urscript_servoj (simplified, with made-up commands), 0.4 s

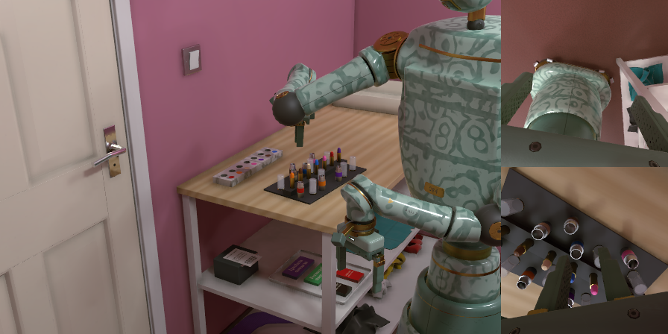R joints 70 20 106 117 -23 -119 -69, 114 -587 127, 5 -2 -100, -49 -87 -1, 31. L joints 26 -5 -44 89 62 -136 97, 385 -4 17, 0 0 -100, 0 -100 0, 110. Torso joints 372. Base. Camera 1239 897 801, -49 -78 -38, -84 55 -4
right: servoj([1.2181, 0.3558, 1.8556, 2.0369, -0.3978, -2.0742, -1.2109])
right: rq_move(183)
left: servoj([0.4578, -0.0818, -0.7620, 1.5469, 1.0899, -2.3718, 1.6942])
left: rq_move(0)
set_torso([0.372])
set_base([0.000, 0.000, 0.0000])

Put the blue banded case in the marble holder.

right: servoj([1.1540, 0.3157, 1.9465, 2.1224, -0.2565, -2.1261, -1.4603])
left: servoj([0.4578, -0.0816, -0.7627, 1.5463, 1.0889, -2.3699, 1.6933])
set_base([0.000, 0.000, 0.0004])
